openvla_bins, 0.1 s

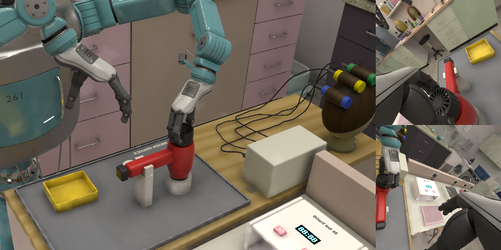R -178 -32 954, -7 84 54, 97 17 -15, 96, tips 15 -12 123, 21 106 124, 4 106 125. L -14 18 1213, -6 84 54, 49 -45 75, 49, tips 15 -14 124, 21 -78 125, 3 -77 125. Base. Camera 855, 7 -84 -54

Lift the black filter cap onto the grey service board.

128 128 128 128 128 128 255 128 128 128 128 128 128 128 128 128 128 128 128 130 103 113 90 128 128 128 128 128 128 128 128 128 128 128 128
